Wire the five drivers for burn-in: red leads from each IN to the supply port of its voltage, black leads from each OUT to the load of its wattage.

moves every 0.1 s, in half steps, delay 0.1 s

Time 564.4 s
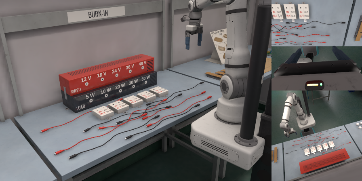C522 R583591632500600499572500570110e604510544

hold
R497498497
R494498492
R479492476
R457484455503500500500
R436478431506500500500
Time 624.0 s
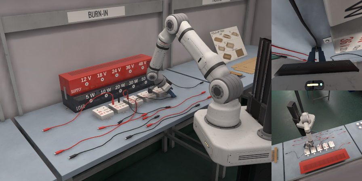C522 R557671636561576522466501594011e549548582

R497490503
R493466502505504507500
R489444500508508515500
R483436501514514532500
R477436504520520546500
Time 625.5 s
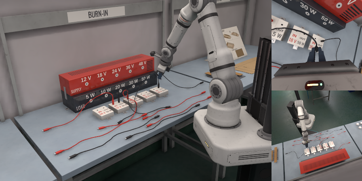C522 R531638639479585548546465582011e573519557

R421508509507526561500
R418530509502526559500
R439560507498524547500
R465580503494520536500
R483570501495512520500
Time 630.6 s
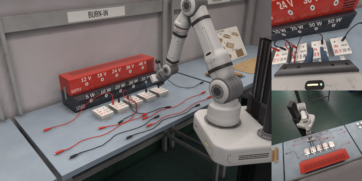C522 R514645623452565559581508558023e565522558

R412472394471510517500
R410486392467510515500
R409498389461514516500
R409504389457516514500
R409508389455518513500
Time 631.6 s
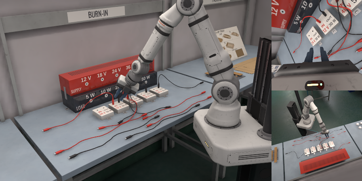C522 R469641565447582524584554502023e553519532

R414504393449526505500
R414502396449524502500
R415504397449524502500
R418504397450524500500
R420502398452522499500
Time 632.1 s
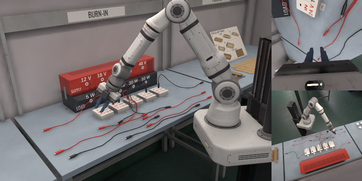C522 R447643538447585498577547457023e540525527

R418502400453518500500
R418502400455516499500
R420506401456514497500
R429530412460514496500
R441558432464514491500
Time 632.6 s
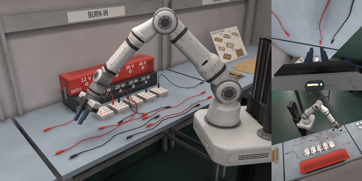C522 R425644511446580472567521429023e526536522

R462566456474510490500
R479556478483508492500
R491534492490506496500
R496516499
R500508500
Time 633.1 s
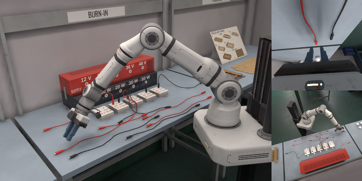C522 R416658501449577461561500421023e514550520

R500504500
hold
hold
hold
R488510492500498500500
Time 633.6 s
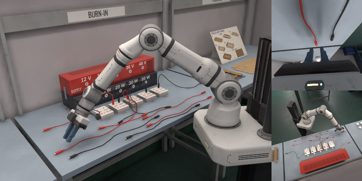C522 R416659501449576461561500421023e513550520

R477520487500496500500
R471526484500494500500
R474524484500496500500
R477524484500498500500
R478524482500498500500
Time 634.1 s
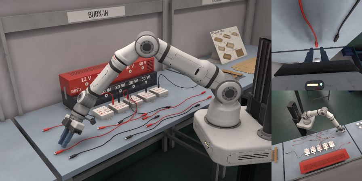C522 R410665497450577459563500423023e509557519

R484524488
R493522493
R497518497
R499512499
R500506500
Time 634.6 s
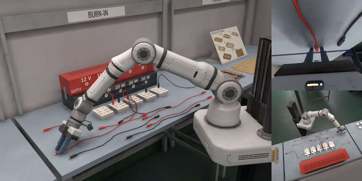C522 R407671495451577459564500423023e505564518

hold
hold
R501502501500500500477
hold
hold
hold
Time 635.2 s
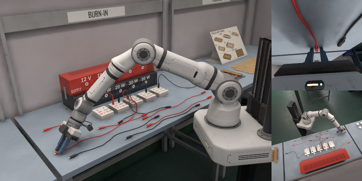C522 R407671495450576459564500423016e505564518

hold
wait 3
R500496500
R500486503
R503456508506496503500
R509426519514488505500
